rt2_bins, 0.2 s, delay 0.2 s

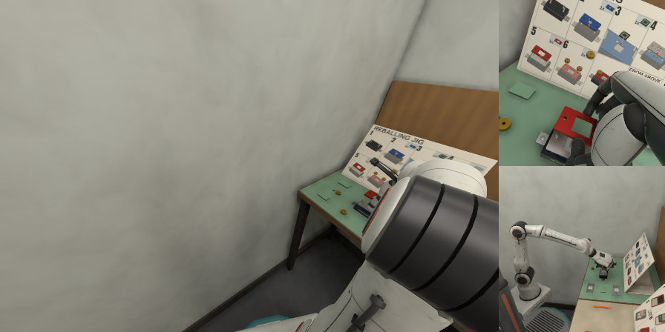R 445 -468 68, 28 8 -96, 37 -93 3, 26, tips 24 34 155, 23 99 156, 9 64 89, -14 61 80, -31 60 72. Base. Camera 27 140 589, 82 -14 -56, -17 -99 0

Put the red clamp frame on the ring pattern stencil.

0 128 128 128 128 128 128 236 128 128 128 128 128 128 128 128 128 128 128 128 128 128 128 128 128 128
